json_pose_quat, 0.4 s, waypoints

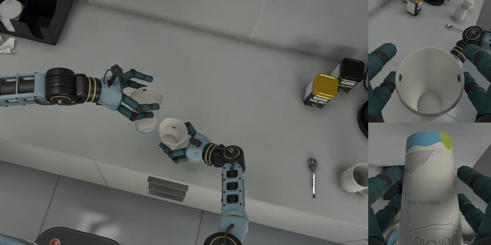R 516 -304 103, 25 84 -48, -96 29 0, 58, tips 19 -37 131, 19 37 131, -19 37 132, -19 -37 131. L 534 -226 343, 30 -85 -43, -89 -42 20, 71, tips 19 43 131, 19 -43 131, -19 -42 131, -19 43 131. Camera 135 -344 1283, 35 1 -94, 22 -97 7
{"right": {"position": [0.516, -0.304, 0.103], "rotation": [0.410, -0.515, 0.690, 0.302], "gripper": 0.058, "thumb": [0.019, -0.037, 0.131], "index": [0.019, 0.037, 0.131], "middle": [-0.019, 0.037, 0.132], "ring": [-0.019, -0.037, 0.131]}, "left": {"position": [0.534, -0.226, 0.343], "rotation": [0.354, 0.742, -0.407, 0.397], "gripper": 0.071, "thumb": [0.019, 0.043, 0.131], "index": [0.019, -0.043, 0.131], "middle": [-0.019, -0.042, 0.131], "ring": [-0.019, 0.043, 0.131]}}

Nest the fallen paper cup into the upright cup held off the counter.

{"right": {"position": [0.513, -0.286, 0.105], "rotation": [0.392, -0.553, 0.659, 0.326], "middle": [-0.019, 0.031, 0.130], "ring": [-0.019, -0.030, 0.130]}, "left": {"position": [0.513, -0.282, 0.350], "rotation": [0.344, 0.652, -0.538, 0.408], "thumb": [0.019, 0.044, 0.131], "index": [0.019, -0.044, 0.131], "middle": [-0.019, -0.038, 0.131], "ring": [-0.019, 0.037, 0.132]}}
